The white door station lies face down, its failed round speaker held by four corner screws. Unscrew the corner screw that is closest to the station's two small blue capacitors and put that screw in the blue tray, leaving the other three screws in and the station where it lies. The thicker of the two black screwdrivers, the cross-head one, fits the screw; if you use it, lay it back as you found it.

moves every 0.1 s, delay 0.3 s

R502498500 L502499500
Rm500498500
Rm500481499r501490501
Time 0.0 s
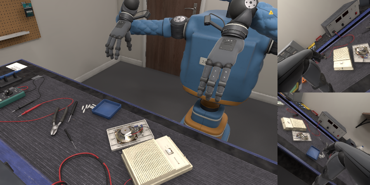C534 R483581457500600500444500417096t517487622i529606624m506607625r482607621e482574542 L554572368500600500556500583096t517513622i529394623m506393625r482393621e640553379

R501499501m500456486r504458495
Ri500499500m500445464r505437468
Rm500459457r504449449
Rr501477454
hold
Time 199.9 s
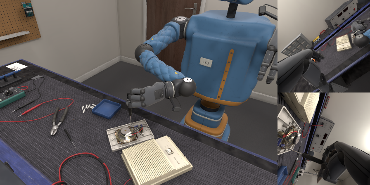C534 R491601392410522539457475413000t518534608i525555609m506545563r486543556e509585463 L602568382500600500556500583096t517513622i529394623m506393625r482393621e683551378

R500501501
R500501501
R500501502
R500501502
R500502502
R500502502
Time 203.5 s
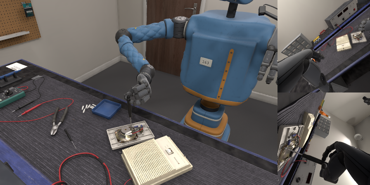C534 R491603390427512433562473427000t517534608i525555609m506545564r486543556e481580509 L602568383500600500556500583096t517513622i529394623m506393625r482393621e683551378

R500501502500488501500
R500500501500490501500e502513505
R500501501500491501500
R499500501500492501500
R500501501500491501500
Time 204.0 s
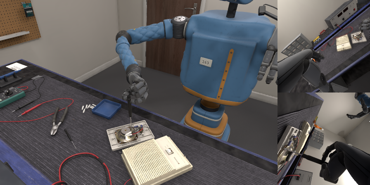C534 R492603390449510414581473449000t516534608i525555609m506545564r486543556e481586518 L602568383500600500556500583096t517513622i529394623m506393625r482393621e683551378

R501500501500490501500e497481492
R501500501500489501500
R500500501500486501500t505514493i499486490
R500500501500483502500
R500500501500481502500
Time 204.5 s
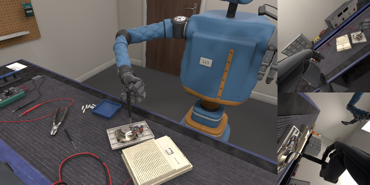C534 R492603390464509407589474463000t517534608i525555610m506545564r486543556e481583518 L602568383501600500556500583096t517513622i529394623m506393625r482393621e683551378

R500500501500481501500
R500500501499482501500
R500501500499482502500e509492467
R500500500500481502500
R501500500500481502500
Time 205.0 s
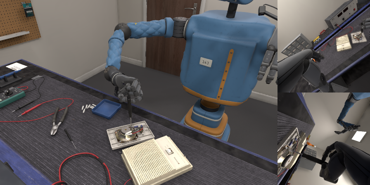C534 R492603390494507400597477493000t517534608i525555610m506545564r486543556e481572509 L602568383501600500556500583096t517513622i529394623m506393625r482393621e683551378

R501500500499482501500
R501500500499485501500
R502500500499491501500
R502500501
hold
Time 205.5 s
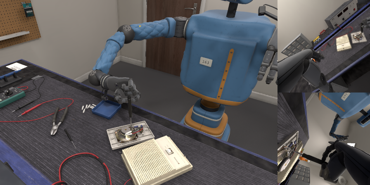C534 R493603390528507404594480526000t517534608i525555610m506545564r486543556e486572491 L602568383501600500556500583096t517513622i529394623m506393625r482393621e683550378

hold
R501493501
R501485502500502500500
R502479502499508499500t504512495i499487491
R503479503498515499500t503507497i499491494m500501499r500500499
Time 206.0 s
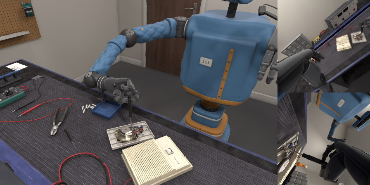C534 R493603390536507407592481534000t517534608i525555610m506545564r486543556e489574486 L602568383501600500556500583096t517513622i529394623m506393625r482393621e683550378

R503483504498519499500i499492494
R503486503498521499500t503508496i499491493
R503488501499521499500t503510495i499489492
R503488501500521498500t503511495i499488492r500500501
R500489503500520496500t504513494i499487491
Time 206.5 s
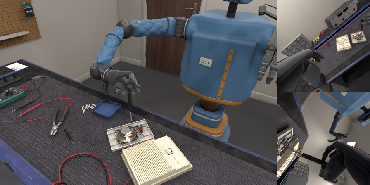C534 R493595391517506402597480516000t517534608i525555610m506545563r486543556e483566500 L602568383500600500556500583096t517513622i529394623m506393625r482393621e683550378

R497493505501519493500t504514494i499486490
R493496507500518489500
R490497508500517487500t503510495i499489492
R488499509500516487500t503508497i499491494
R488499509499515486500t503506498i500492495
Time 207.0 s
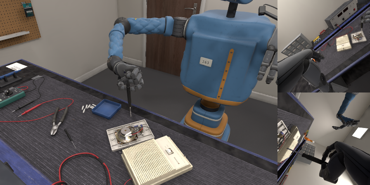C534 R492590391482506402595475481000t517534608i525555609m506546563r486543556e480568517 L602568383501600500556500583096t517513622i529394623m506393625r482393621e683550378

R487500509499514486500
R487500509499513486500
R487500509499513486500
R486501509499514485500
R485500509499515485500
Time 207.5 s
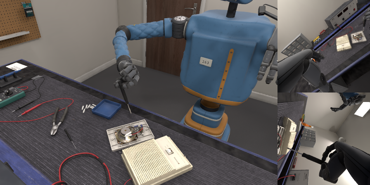C534 R485591396456514412576453455000t518534608i525555609m506546563r486543556e480580526 L602568383501600500556500583096t517513622i529394623m506393625r482393621e683550378

R485500510499515485500
R485500510499515484500
R484501510500515484500
R485501509500514485500t502507497
R485500509499514485500
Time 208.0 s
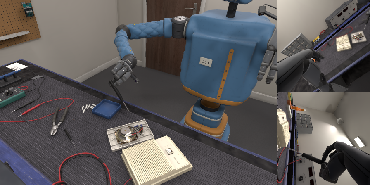C534 R476592401440527425546435440000t518534608i525555609m506546563r486543556e480579528 L602568383501600500556500583096t517513622i529394623m506393625r482393621e683550378

R485499509499515485500t502508496i499491494
R484499509499515484500t502506497i499493495
R484500509499514484500
R484501509499514485500
R484502509500515485500
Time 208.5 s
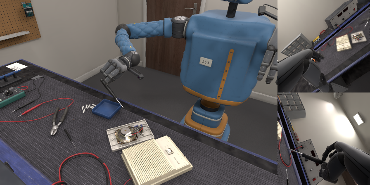C534 R466594407432548444503426433000t518534608i525555609m506546563r486543556e480578527 L602568383501600500556500583096t517513622i529394623m506393625r482393621e683550378

R484502509500515485500
R484503509499514485500t502507497i499492495e500496490
R484504509499514485500t502507498i499493495e500496490
R483505510499515485500e500496491
R483506510499515484500
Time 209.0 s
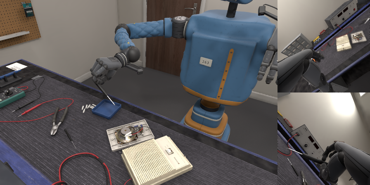C534 R457596412436567462463430439000t518534608i525555609m506546563r486543556e480577524 L602568383501600500556500583096t517513622i529394623m506393625r482393621e683550378

R483506510499514484500
R483507509500514485500t502508496i499492494
R482508510500514485500t502506497i499493495
R482508510499515485500t502507497i499492495
R483508510499515485500i499493495
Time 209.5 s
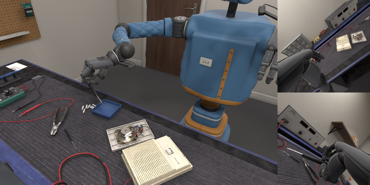C534 R447601418451584475429445455000t518534608i525555609m506546563r486543556e480575520 L602568383501600500556500583096t517513622i529394623m506393625r482393621e683550378

R483508510499514485500i499492495
R482507510499514485500i499493495
R482508510500514485500
R482509510500514485500
R483510511499514485500
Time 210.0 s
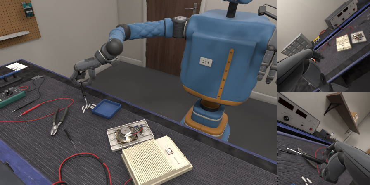C534 R439606423469594484409466476000t518534608i525555609m506546563r486543556e480575515 L602568383501600500556500583096t517513622i529394623m506393625r482393621e683550378

R483516511499514485500
R483525510499514486500e504503482
R488531507500510490500
R496532504500504496500t502508497i499491494
R501524502t502509496
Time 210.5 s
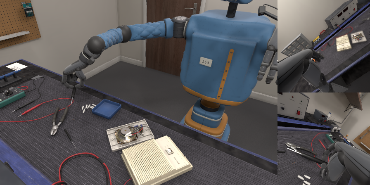C534 R429614429498599488400498505000t518534608i525555609m506546563r486543556e481576508 L602568383501600500556500583096t517513622i529394623m506393625r482393621e683550378

R501509502t502506497i500493495
hold
Rt502506498
hold
hold
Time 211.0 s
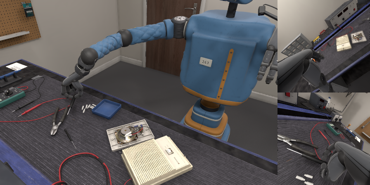C534 R426628430506599487401508514000t518534608i525555609m506546563r486543556e482580505 L602568383501600500556500583096t517513622i529394623m506393625r482393621e683550378

hold
R502498500
hold
hold
R502499501
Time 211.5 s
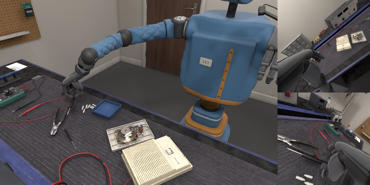C534 R426628430506599487401507514000t518534608i525555609m506546563r486543556e482580505 L602568383501600500556500583096t517513622i529394623m506393625r482393621e683550378

R501506500
R500513500
R501514500
R501511500
R501508500
R501507500
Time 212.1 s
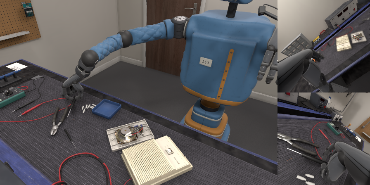C534 R426631430506599487401507514000t518534608i525555609m506546563r486543556e482581505 L602568383501600500556500583096t517513622i529394623m506393625r482393621e683550378

R501506500
R501504501
hold
hold
Rt501507497i500494497
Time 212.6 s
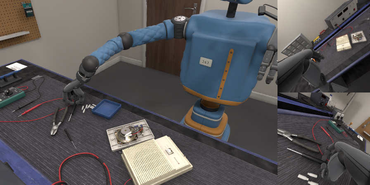C534 R426637430506599487401507514000t518534608i525555609m506546563r486543556e483584504 L602568383501600500556500583096t517513622i529394623m506393625r482393621e683550378

hold
Rm500499501
Rt501504498i500497497m500499503r500499502
Rt500498500i500504499m500498507r500497506
Rt500494501i501508500m500500506r500499507
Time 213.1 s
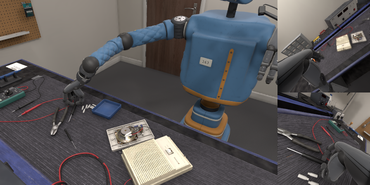C534 R425637430506599487401507514000t517534608i525555609m506546563r486543556e483584504 L602568383501600500556500583096t517513622i529394623m506393625r482393621e683550378

Ri501508500m500499508r500498507
Rt500496500m500500506r500499505
hold
hold
hold
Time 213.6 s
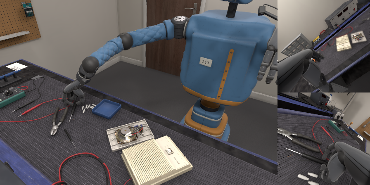C534 R425637430506599487401507514005t517531608i525561609m506544569r487541563e483584504 L602568383501600500556500583096t517513622i529394623m506393625r482393621e683550378

hold
R501489500
R502479500
R506471498
R512468495e499486496
R525472487499499500500e500489495
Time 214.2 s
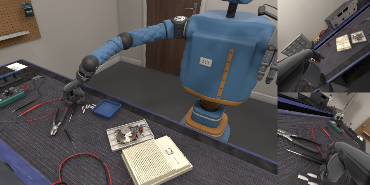C534 R425634430506599487401507514009t517529608i526564609m506544575r487540567e483584504 L602568383501600500556500583096t517513622i529394623m506393625r482393621e683550378

R538480480e502493490
R543485476500499500500
R544486475500498500500
R544487476499498500500
R545487476
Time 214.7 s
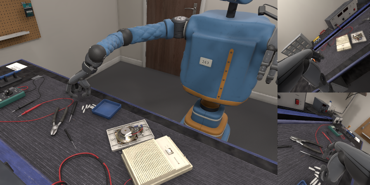C534 R438621422505599486401507513009t517528608i526565609m506544575r487540567e482578503 L602568383501600500556500583096t517513622i529394623m506393625r482393621e683550378

R545488476499499500500e509496476
R544490475499498500500e510495475
R544495475
R545502476500499500500
R545505476499498501500
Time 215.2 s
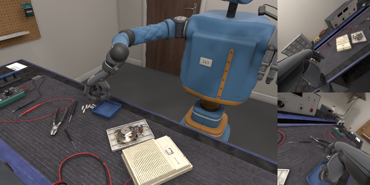C534 R459616410505599485401507510009t517528608i526565609m506544575r487540567e486577493 L602568383501600500556500583096t517513622i529394623m506393625r482393621e683550378

R544507477
R540511478499499500500e518504475
R534516481499499500500
R521521490
R508524498
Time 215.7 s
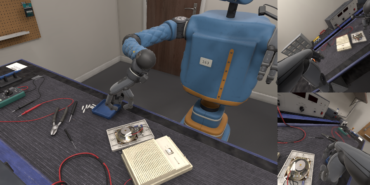C534 R486618394505599484400506507009t517528608i526565609m506544575r487540567e493578479 L602568383501600500556500583096t517513622i529394623m506393625r482393621e683550378

R500515501
hold
hold
hold
hold
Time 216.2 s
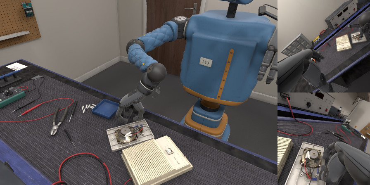C534 R493628390505598483400506506009t517528608i526565609m506544575r487540567e498583473 L602568382501600500556500583096t517513622i529394623m506393625r482393621e683550378

hold
R499499502
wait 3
R500502502t500505500i500495500
R500505503
R500506503t500502500i500498500
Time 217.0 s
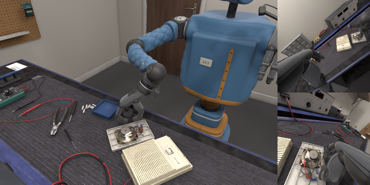C534 R493628390505598483400506506009t517528608i526565609m506544575r487540567e498583474 L602568382500600500556500583096t517513622i529394623m506393625r482393621e683550378

R500506501t501503498i500497498m500500499r500500499
R501505501t500499500i500499500m500500501r500501500
R501505501t500499500i500498500m500500501
R501504501t500506498i499492497m500500498r500500498
R500503501t500501500i500499500m500500499r500499500
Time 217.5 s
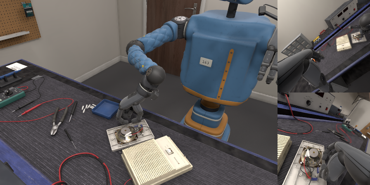C534 R492630391505598483400506506003t518533607i525560608m506544575r487540566e498585474 L602568383500600500556500583096t517513622i529394623m506393625r482393621e683550378

R500503502t500500501i500502501m500500501r500500501
R500503502m500500501
R501502501
R501501501
hold
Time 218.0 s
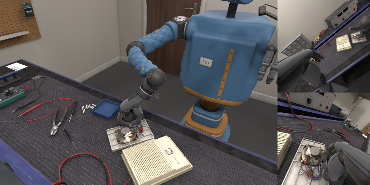C534 R493634391505598483400506506000t518534607i525558608m506544575r487540566e498586474 L602568382500600500556500583096t517513622i529394623m506393625r482393621e683550378

hold
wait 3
R501500501
Rt499500500
hold
hold
